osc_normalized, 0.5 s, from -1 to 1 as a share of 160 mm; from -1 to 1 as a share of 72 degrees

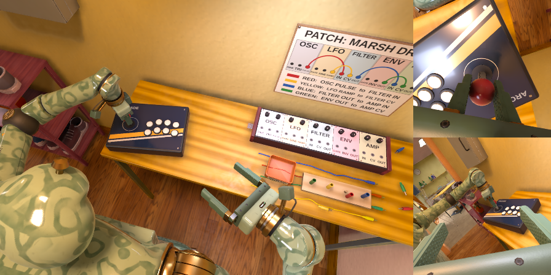R 319 -268 327, 49 86 -12, 80 -50 -33, 110. L 543 151 102, -1 0 -100, 59 81 0, 32. Base. Camera 141 -281 897, 44 13 -89, 24 -97 -2

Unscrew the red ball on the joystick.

[0.000, 0.000, 0.000, 0.000, 0.000, 0.000, -1.00, -0.003, -0.002, 0.001, -0.003, 0.002, -0.139, 0.16, 0.000, 0.000, 0.000]
